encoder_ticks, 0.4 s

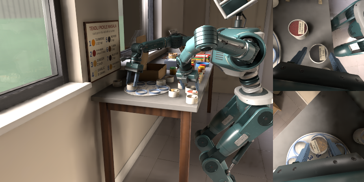R joints 93 -4 -100 42 -80 70 -1, 621 49 51, 18 19 -96, 71 -70 0, 57. L joints 113 42 -125 130 -62 44 -54, 280 70 32, -25 -43 -87, -87 50 0, 76. Torso joints 321. Base. Camera 448 1401 431, 10 -95 -30, -99 -10 -3
3109,2004,912,2522,1140,2848,2039,57,3335,2531,625,3527,1341,2546,1436,76,321,0,0,2048

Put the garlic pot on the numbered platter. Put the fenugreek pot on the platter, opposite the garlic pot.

3109,2003,911,2523,1139,2847,2041,76,3336,2530,626,3528,1341,2546,1438,53,321,0,0,2048
